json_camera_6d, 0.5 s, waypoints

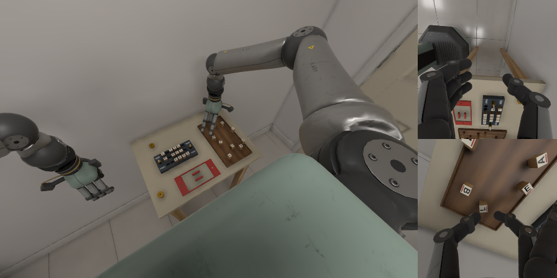R 24 -99 824, -2 60 80, -38 73 -57, 21, tips 0 -20 145, 23 102 130, 0 19 147, -23 97 134. L -388 160 557, 0 56 83, -52 -71 48, 52, tips 0 35 145, 23 -34 147, 0 -34 147, -23 -34 147. Base. Head -31 56. Camera 1500, 0 -56 -83
{"right": {"position": [0.024, -0.099, 0.824], "rotation": [0.927, 0.311, -0.212, -0.376, 0.735, -0.565], "gripper": 0.021, "thumb": [0.000, -0.020, 0.145], "index": [0.023, 0.102, 0.130], "middle": [0.000, 0.019, 0.147], "ring": [-0.023, 0.097, 0.134]}, "left": {"position": [-0.388, 0.160, 0.557], "rotation": [-0.856, 0.428, -0.291, -0.517, -0.707, 0.482], "gripper": 0.052, "thumb": [0.000, 0.035, 0.145], "index": [0.023, -0.034, 0.147], "middle": [0.000, -0.034, 0.147], "ring": [-0.023, -0.034, 0.147]}, "base": [0.000, 0.000, 0.000], "head": [-0.548, 0.972]}

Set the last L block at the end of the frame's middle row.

{"right": {"position": [0.030, -0.096, 0.834], "rotation": [0.916, 0.329, -0.231, -0.401, 0.728, -0.556], "gripper": 0.020, "thumb": [0.000, -0.020, 0.144], "index": [0.023, 0.102, 0.130], "middle": [0.000, 0.019, 0.146], "ring": [-0.023, 0.103, 0.129]}, "left": {"position": [-0.389, 0.161, 0.557], "rotation": [-0.857, 0.431, -0.283, -0.516, -0.705, 0.486], "gripper": 0.051, "thumb": [0.000, 0.035, 0.145], "index": [0.023, -0.034, 0.146], "middle": [0.000, -0.034, 0.146], "ring": [-0.023, -0.034, 0.146]}, "base": [0.000, 0.000, 0.000], "head": [-0.537, 0.973]}
